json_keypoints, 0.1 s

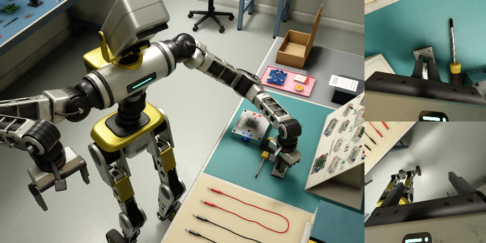R 310 -394 1199, 0 0 -100, 0 -100 0, 110. L 503 307 880, 0 0 -100, -99 11 0, 12. Base. Camera 936 -515 2005, -54 45 -71, 65 76 -2
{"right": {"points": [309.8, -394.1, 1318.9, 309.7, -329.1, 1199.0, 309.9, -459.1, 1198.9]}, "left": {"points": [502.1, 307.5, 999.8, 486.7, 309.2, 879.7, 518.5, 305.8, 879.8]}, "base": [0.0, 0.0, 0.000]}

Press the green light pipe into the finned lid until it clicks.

{"left": {"points": [502.1, 307.4, 1000.0, 492.5, 308.5, 880.0, 512.7, 306.3, 880.1]}}
